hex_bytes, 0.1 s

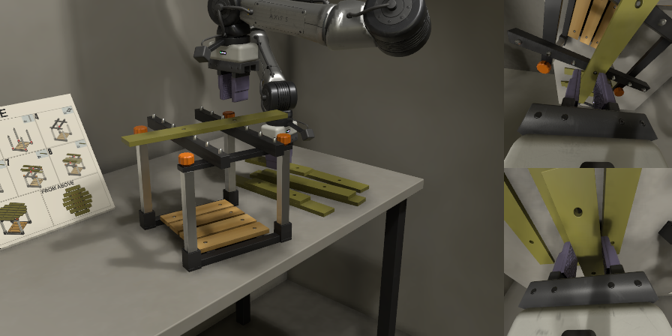R 66 504 1419, 0 100 0, -61 0 -79, 41. L -40 264 1158, 0 100 -1, -72 0 69, 24. Base. Camera 1317, 0 35 94, 100 1 0

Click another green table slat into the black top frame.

6DD8AE81A800800800A917127597FD8017FA65F717800800800
